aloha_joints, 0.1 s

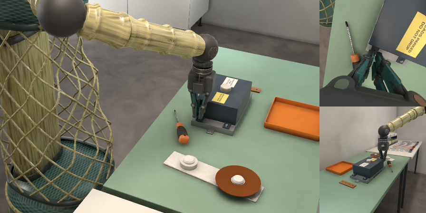R joints 86 41 69 99 -98 -67 145, 738 -171 893, 1 0 -100, 100 10 1, 8. Torso joints 811. Camera 1088 -1362 1701, -32 78 -54, 92 40 3
[1.498, 0.712, 1.204, 1.726, -1.706, -1.162, 2.525, 0.07, 0.811]

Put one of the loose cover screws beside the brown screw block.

[1.537, 0.719, 1.204, 1.734, -1.669, -1.181, 2.189, 0.00, 0.812]
